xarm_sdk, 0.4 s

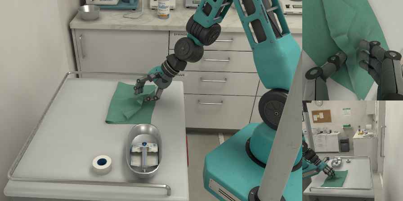R 452 136 951, 46 47 -76, 82 10 56, 19, tips 0 -18 122, 19 16 123, 0 16 123, -19 16 123. Camera -222 696 1533, 62 -54 -57, -66 -75 0
arm.set_servo_cartesian([452.5, 136.0, 951.3, 143.6, -19.8, 111.0])
arm.set_gripper_position(154)
arm.move_thumb(0.0, -17.6, 121.5)
arm.move_index(19.3, 15.8, 122.7)
arm.move_middle(0.0, 16.4, 123.1)
arm.move_ring(-19.3, 16.1, 123.0)

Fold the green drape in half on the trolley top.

arm.set_servo_cartesian([438.4, 124.4, 987.3, 148.2, -11.4, 122.2])
arm.set_gripper_position(158)
arm.move_thumb(0.0, -17.8, 121.5)
arm.move_index(19.3, 15.6, 122.5)
arm.move_middle(0.0, 16.6, 122.4)
arm.move_ring(-19.3, 15.7, 122.8)
